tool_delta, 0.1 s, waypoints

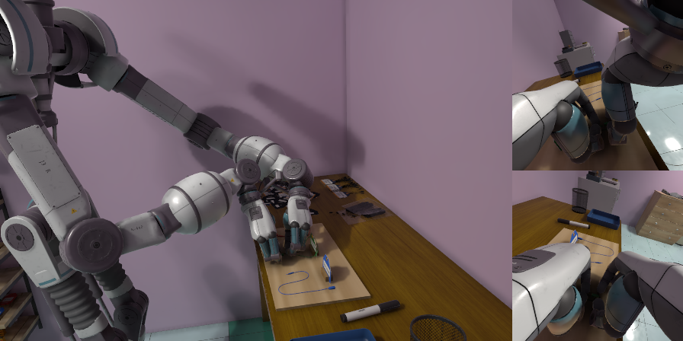R 18 527 904, 28 96 10, -1 10 -99, 4, tips 24 41 133, 27 76 135, 9 54 92. L 52 526 907, -27 94 -22, -23 16 96, 0, tips 24 -49 133, 28 -65 136, 8 -56 78. Base. Camera 535, -2 28 96, 100 8 0

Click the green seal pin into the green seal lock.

R498501500501500498499t500500500i498500500m500500500 L500499500t502491495i502511493m500500500 B500500500
